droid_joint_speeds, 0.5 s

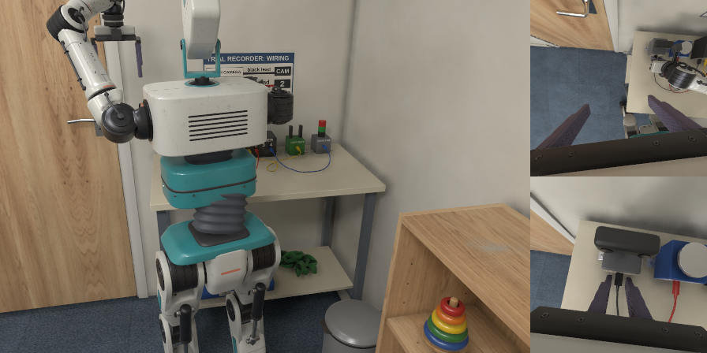R joints 88 13 -102 77 72 -74 82, 585 -56 50, 32 -8 -94, -22 -97 0, 30. L joints 145 18 -128 65 -39 101 -147, 484 175 421, 0 0 -100, 0 -100 0, 128. Torso joints 387. Base. Camera -1088 358 701, 82 -40 -41, -43 -90 2

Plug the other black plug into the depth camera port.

[0.29, 0.43, 0.10, 0.59, 0.18, -0.23, 0.06, 0.46, 0.00, 0.00, 0.00, -0.01, 0.00, 0.00, 0.00, 0.00, -0.001, 0.000, 0.000, 0.000]
